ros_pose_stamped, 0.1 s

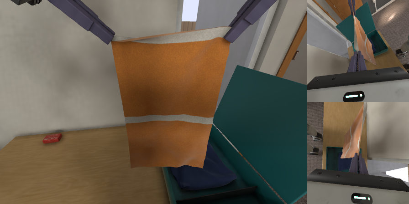R 480 -174 1365, 34 42 -84, 93 0 38, 3. L 481 104 1363, 27 -70 -67, -93 0 -37, 4. Base. Head 0 29. Camera 161 0 1365, 88 0 -48, 0 -100 0
right_pose: {position: {x: 0.4798, y: -0.1735, z: 1.3648}, orientation: {x: -0.648, y: -0.707, z: -0.283, w: 0.018}}
right_gripper: {position: 0.0034}
left_pose: {position: {x: 0.4812, y: 0.1043, z: 1.3625}, orientation: {x: 0.594, y: -0.692, z: 0.386, w: 0.136}}
left_gripper: {position: 0.0038}
base: {forward: 0.0000, left: 0.0000, turn_left: 0.000}
head: {pan: 0.001, tilt: 0.500}

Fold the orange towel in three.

right_pose: {position: {x: 0.4793, y: -0.1731, z: 1.3655}, orientation: {x: -0.648, y: -0.707, z: -0.282, w: 0.018}}
right_gripper: {position: 0.0036}
left_pose: {position: {x: 0.4806, y: 0.1054, z: 1.3630}, orientation: {x: 0.594, y: -0.692, z: 0.386, w: 0.135}}
left_gripper: {position: 0.0041}
base: {forward: 0.0000, left: 0.0000, turn_left: -0.089}
head: {pan: 0.003, tilt: 0.501}
